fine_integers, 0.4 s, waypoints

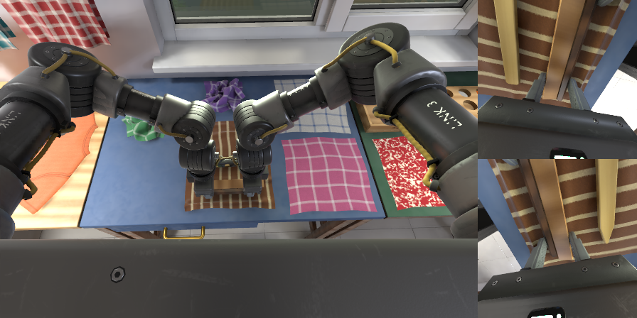R 383 -34 797, 0 0 -100, 100 5 0, 44. L 377 93 797, 0 0 -100, -100 -5 0, 44. Base. Head 0 62. Camera 114 0 1474, 47 0 -88, 0 -100 0
38268,-3392,79690,21673,22728,7,4406,37690,9282,79659,-22703,21692,40,4383,0,0,0,-15,10811

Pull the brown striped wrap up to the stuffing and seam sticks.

38278,-3362,79732,21667,22718,24,4093,37709,9289,79680,-22613,21620,-147,4148,-33,1,0,-42,10815
